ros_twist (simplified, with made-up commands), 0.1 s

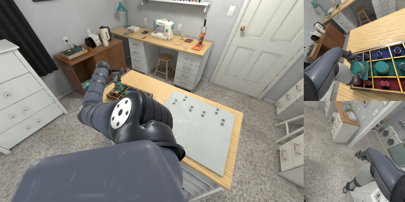R 496 -113 1293, 0 0 -100, 100 0 0, 96, tips 15 -12 123, 21 106 124, 4 106 125, -13 107 122, -28 104 102. L -51 827 983, 1 -1 -100, -25 -97 1, 35, tips 15 -21 124, 23 -72 125, 6 -71 125, -10 -43 56, -22 -42 51. Base. Head 79 46. Camera 65 79 1541, 13 68 -72, 98 -19 0

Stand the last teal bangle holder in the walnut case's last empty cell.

right_twist: {linear: {x: 0.000, y: 0.000, z: 0.000}, angular: {x: 0.00, y: 0.00, z: 0.00}}
right_gripper: {position: 0.096}
right_thumb: {thumb_x: 0.000, thumb_y: 0.000, thumb_z: 0.000}
right_index: {index_x: 0.000, index_y: 0.000, index_z: 0.000}
right_middle: {middle_x: 0.000, middle_y: 0.000, middle_z: 0.000}
right_ring: {ring_x: 0.000, ring_y: 0.000, ring_z: 0.000}
right_little: {little_x: 0.000, little_y: 0.000, little_z: 0.000}
left_twist: {linear: {x: -0.074, y: 0.101, z: -0.097}, angular: {x: -0.03, y: 0.03, z: 0.35}}
left_gripper: {position: 0.020}
left_thumb: {thumb_x: 0.000, thumb_y: 0.000, thumb_z: 0.000}
left_index: {index_x: 0.000, index_y: 0.000, index_z: 0.000}
left_middle: {middle_x: 0.000, middle_y: 0.000, middle_z: 0.000}
left_ring: {ring_x: 0.000, ring_y: 0.000, ring_z: 0.000}
left_little: {little_x: 0.000, little_y: 0.000, little_z: 0.000}
cmd_vel: {linear: {x: 0.000, y: 0.000}, angular: {z: 0.00}}
head: {pan: 0.00, tilt: 0.00}
